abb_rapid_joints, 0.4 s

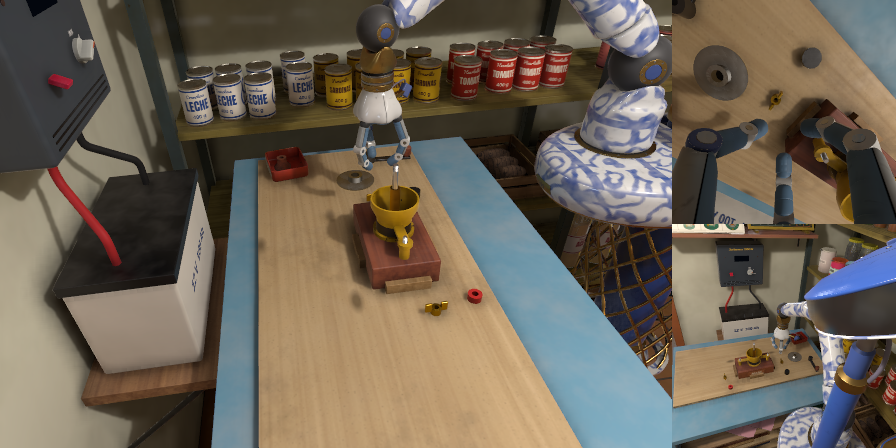R joints 12 39 20 83 -14 61 -89, 591 11 133, -1 0 -100, -17 99 0, 39, tips 0 -27 146, 24 14 146, -24 13 146. Torso joints 554. Base. Camera 771 828 593, -9 -80 -60, -99 14 -5
MoveAbsJ [12.0,39.3,20.0,82.6,-14.3,60.8,-88.8], vmax, fine, tool0;
g_MoveTo 38.8;
Set_thumb [0.0,-27.4,146.2];
Set_index [24.0,13.9,146.1];
Set_middle [-23.6,13.4,146.2];
Set_torso [553.8];
Set_base [0.0,0.0,0.0];

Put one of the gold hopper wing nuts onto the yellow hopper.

MoveAbsJ [12.0,44.1,17.0,85.4,-14.9,52.9,-83.6], vmax, fine, tool0;
g_MoveTo 27.1;
Set_thumb [0.0,-26.1,146.4];
Set_index [22.6,13.2,146.6];
Set_middle [-22.1,12.7,146.5];
Set_base [-0.1,0.0,0.0];
